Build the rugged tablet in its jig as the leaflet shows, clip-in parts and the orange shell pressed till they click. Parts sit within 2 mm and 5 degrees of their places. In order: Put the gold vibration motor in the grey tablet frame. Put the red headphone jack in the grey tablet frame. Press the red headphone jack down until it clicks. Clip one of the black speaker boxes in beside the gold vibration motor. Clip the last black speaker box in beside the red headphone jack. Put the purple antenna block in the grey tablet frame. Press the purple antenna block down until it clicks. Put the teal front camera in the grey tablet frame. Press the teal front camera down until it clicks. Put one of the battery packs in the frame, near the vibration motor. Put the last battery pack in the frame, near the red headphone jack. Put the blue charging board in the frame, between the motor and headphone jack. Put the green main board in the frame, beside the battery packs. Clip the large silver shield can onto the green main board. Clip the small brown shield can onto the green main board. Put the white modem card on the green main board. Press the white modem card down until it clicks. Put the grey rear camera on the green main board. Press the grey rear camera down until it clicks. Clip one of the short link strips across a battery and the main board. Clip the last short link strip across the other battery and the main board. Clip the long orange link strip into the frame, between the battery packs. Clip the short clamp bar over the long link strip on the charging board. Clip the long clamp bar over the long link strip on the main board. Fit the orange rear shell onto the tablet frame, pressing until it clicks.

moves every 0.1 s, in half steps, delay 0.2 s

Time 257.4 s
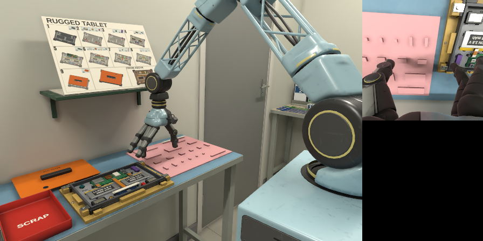C515 R477595497499600500426499433143t500416676i530625657m500582678r470625657e544447444

R578500573
R577500574
R570502577
R551500588
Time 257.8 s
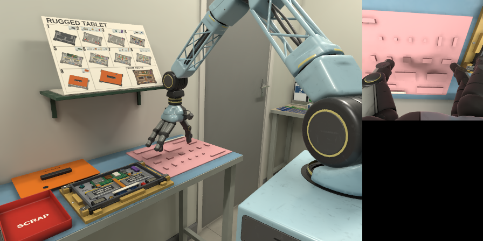C515 R494595513499600500426499433143t500416676i530625657m500583678r470625657e553449450

R527500597
R495502600
R469502598
R456500596501500498500
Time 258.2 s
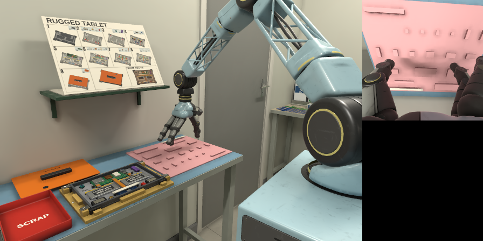C515 R502595534499600499426499433143t500416676i530625657m500582678r470625657e560458460

R455502598
R458504598
R462506595
R466508586
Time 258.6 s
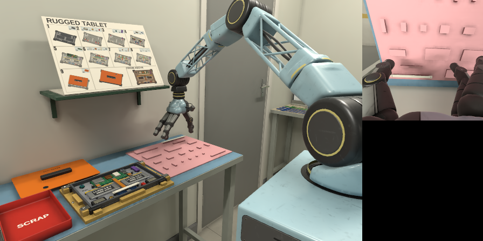C515 R494595552500600499426499433143t500416676i530625657m500582678r470625657e554470468

R472514574
R480520552
R485522531
R492512514
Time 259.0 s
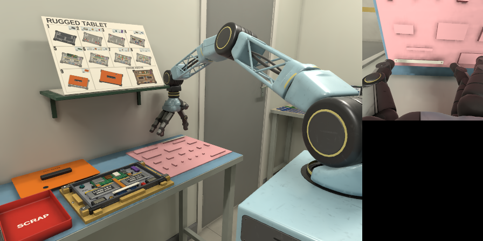C515 R488597569500600499426499433143t500416676i530625657m500582678r470625657e547490476

hold
hold
R500500500
R500502500
